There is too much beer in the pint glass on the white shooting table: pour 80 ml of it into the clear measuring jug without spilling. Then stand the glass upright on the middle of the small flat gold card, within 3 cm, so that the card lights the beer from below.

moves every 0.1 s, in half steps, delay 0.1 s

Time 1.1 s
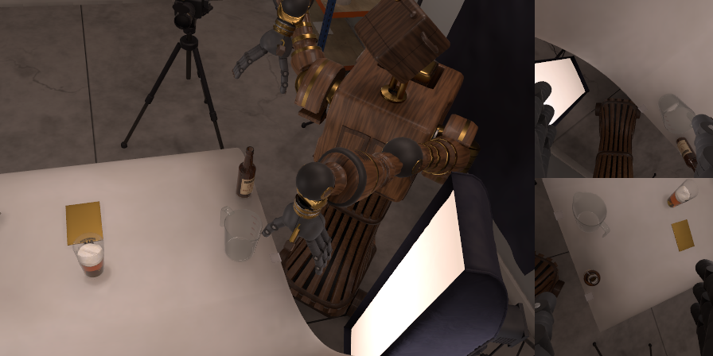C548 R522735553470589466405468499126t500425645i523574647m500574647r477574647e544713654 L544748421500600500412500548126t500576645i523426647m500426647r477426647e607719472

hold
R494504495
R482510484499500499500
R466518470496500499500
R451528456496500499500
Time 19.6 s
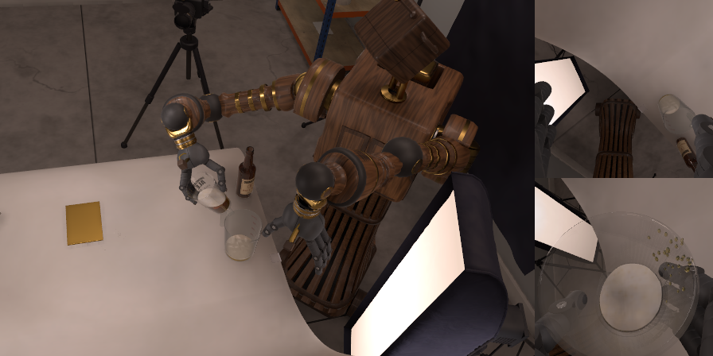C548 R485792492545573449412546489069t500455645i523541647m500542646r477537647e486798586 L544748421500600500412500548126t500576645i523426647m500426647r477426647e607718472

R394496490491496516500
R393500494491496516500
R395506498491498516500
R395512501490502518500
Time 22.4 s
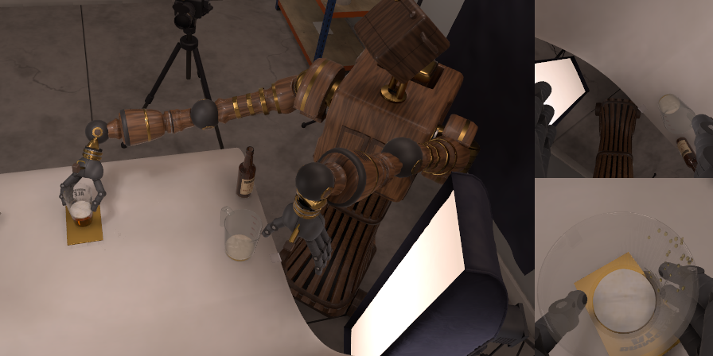C548 R391843511484571431403500522070t500455645i523541647m500542646r477537647e483791573 L544748421500600500412500548126t500576645i523426647m500426647r477426647e607718472

R501498501t500499500i500501500m500501500r500501500
Rt500498500i500502500m500502500r500502500
Rt500497500i500503500m500503500r500503500
Rt500496500i500504500m500504500r500504500
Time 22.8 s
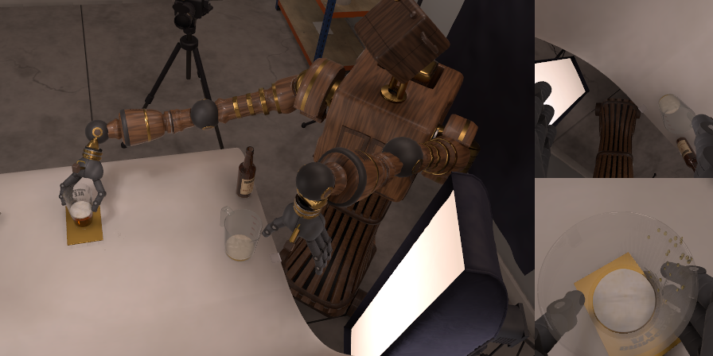C548 R391843511484571431403500522074t500453645i523543647m500545647r477539647e483791573 L544748421500600500412500548126t500576645i523426647m500426647r477426647e607718472

Rt500488500i500511500m500511500r500515500
Rt500492500m500509500
Rm500506500
R501498501
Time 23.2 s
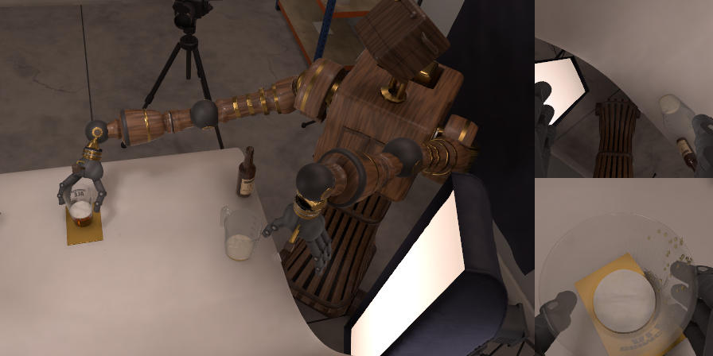C548 R391843512484571431403500523092t500444645i523553647m500554647r477553647e483791573 L544748421500600500413500549126t500576645i523426647m500426647r477426647e607718472

hold
R501500499
R501498499t500497500i500503500m500503500r500503500
R502486510t500496500i500505500m500504500r500504500
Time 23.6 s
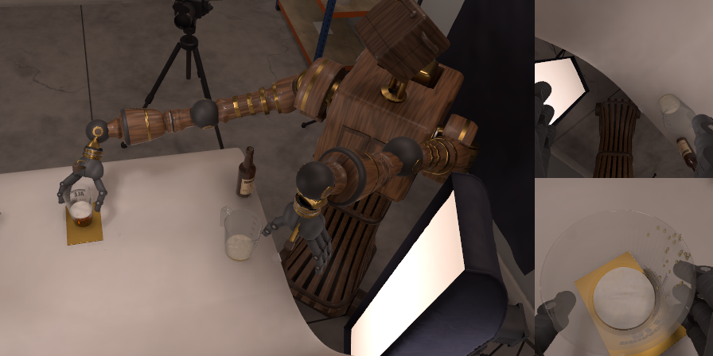C548 R392843512484571431403500522093t500444645i523554647m500554647r477554647e483791573 L544748421500600500412500548126t500576645i523426647m500426647r477426647e607718472

R504472525t500497500i500503500m500503500
R508450536t500494500i500506500m500506500r500506500
R512432540t500497500i500503500m500503500r500503500
R512420537t500491500i500508500m500508500r500508500
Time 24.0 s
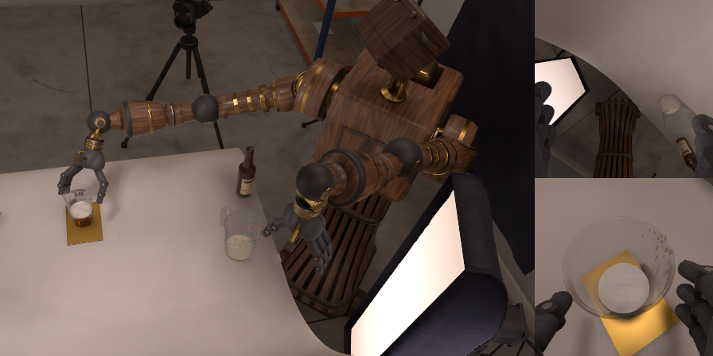C548 R393833519484571431403500523103t500439645i523560647m500560647r477560647e484793586 L544748421500600500412500548126t500576645i523426647m500426647r477426647e607718472

R509418532t500497500i500503500m500502500r500503500 L499500501
R507418525t500493501i500509500m500509500r500509500
R506422521t500497500i500502500m500502500r500502500 L500500500
R504438514t500493501i500507500m500507500r500507500
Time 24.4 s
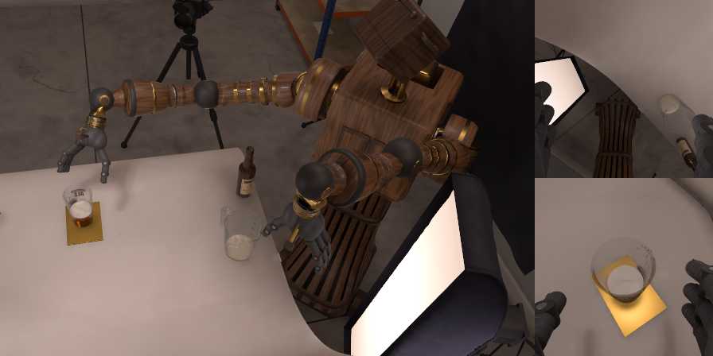C548 R394815524484571431403500523117t500433646i523568647m500567647r477568647e483786596 L544748421500600500412500548126t500576645i523426647m500426647r477426647e607719472

R502456510i500506500m500507500r500506500
R502478504t500494500
Rt500496499
R500500500t500497499r500501500
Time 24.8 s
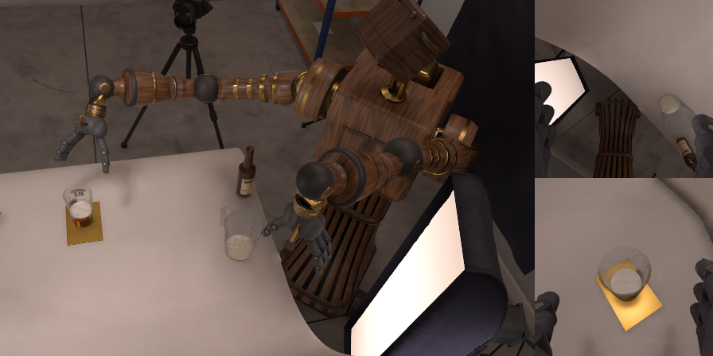C548 R395809525484571431403500523126t500426646i523574647m500575647r477574647e482784597 L544748421500600500412500548126t500576645i523426647m500426647r477426647e607718472

hold
hold
hold
hold
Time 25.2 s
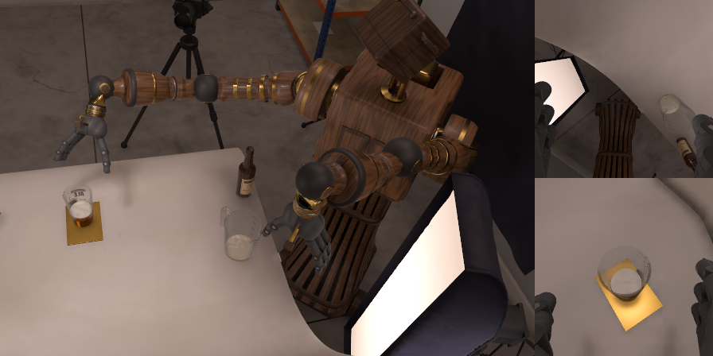C548 R395809526484571431403500523126t500424645i523574647m500575647r477574647e482784597 L544748421500600500413500548126t500576645i523426647m500426647r477426647e607718472

hold
R501498501 L501498501
hold
R500498500 L500498500
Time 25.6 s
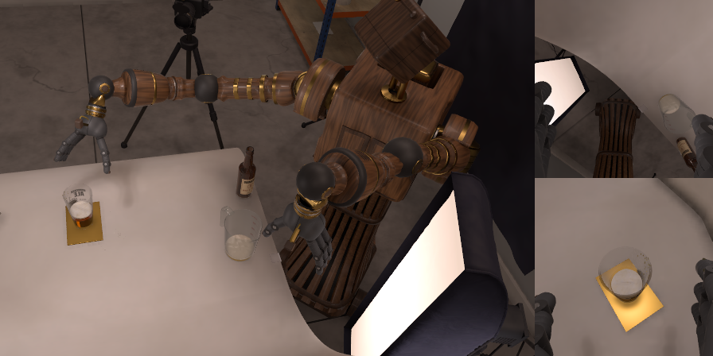C548 R395809525484571431403500522126t500424645i523574647m500575647r477574647e482784597 L545747421500600500412500548126t500576645i523426647m500426647r477426647e607719472

R499500501
hold
L500500503
hold
